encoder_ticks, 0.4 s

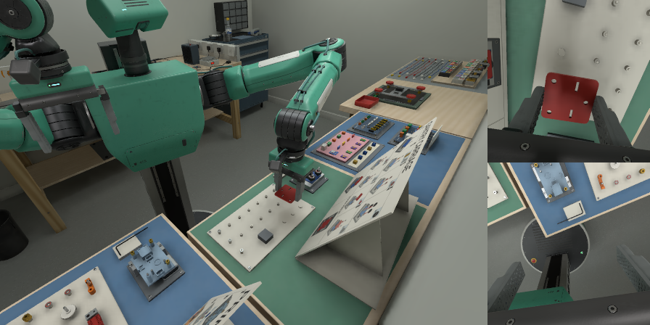R joints 125 46 -79 122 -49 106 -96, 363 -177 341, 0 0 -100, 0 -100 0, 110. L joints 115 52 -116 118 100 -77 -12, 503 243 85, 1 -1 -100, -96 -28 0, 57. Torso joints 557. Camera 891 -115 556, -71 40 -58, 52 85 -5
3475,2576,1146,3432,1493,3251,951,110,3353,2642,733,3396,3189,1167,1912,57,557

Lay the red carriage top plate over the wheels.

3475,2576,1145,3431,1493,3251,950,110,3382,2826,721,3460,3151,1099,1795,47,556
